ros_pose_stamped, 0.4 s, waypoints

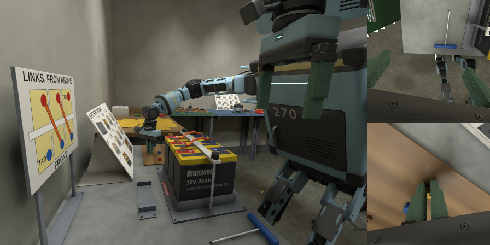R 510 -505 17, -1 0 -100, 62 -79 0, 8. L 471 176 334, -1 0 -100, -34 -94 0, 110. Base. Camera 751 364 352, -44 -88 -19, -90 44 5
right_pose: {position: {x: 0.5103, y: -0.5052, z: 0.0167}, orientation: {x: -0.945, y: -0.326, z: 0.005, w: 0.001}}
right_gripper: {position: 0.0078}
left_pose: {position: {x: 0.4705, y: 0.1763, z: 0.3335}, orientation: {x: 0.985, y: -0.174, z: -0.004, w: 0.001}}
left_gripper: {position: 0.1095}
base: {forward: 0.0000, left: 0.0000, turn_left: 0.000}

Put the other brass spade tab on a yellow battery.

right_pose: {position: {x: 0.5097, y: -0.5038, z: 0.0227}, orientation: {x: -0.945, y: -0.326, z: 0.005, w: 0.001}}
right_gripper: {position: 0.0003}
left_pose: {position: {x: 0.4703, y: 0.1761, z: 0.3334}, orientation: {x: 0.985, y: -0.174, z: -0.004, w: 0.001}}
base: {forward: 0.0002, left: 0.0000, turn_left: 0.000}
